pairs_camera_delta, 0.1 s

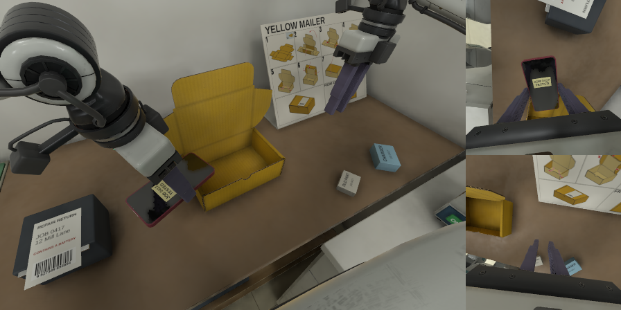R 255 -119 518, -12 72 68, 87 -26 43, 25. L -112 49 391, 13 50 85, -76 -50 41, 75. Base. Camera 439, 0 -68 -73

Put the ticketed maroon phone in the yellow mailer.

R: position x=+0 y=+0 z=+0 rotation rx=+0.0 ry=-0.1 rz=+0.0 | L: position x=+46 y=-20 z=+19 rotation rx=+0.4 ry=+4.7 rz=+5.1 grip=-10 | base forward=+0 left=+0 turn_left=+0.0
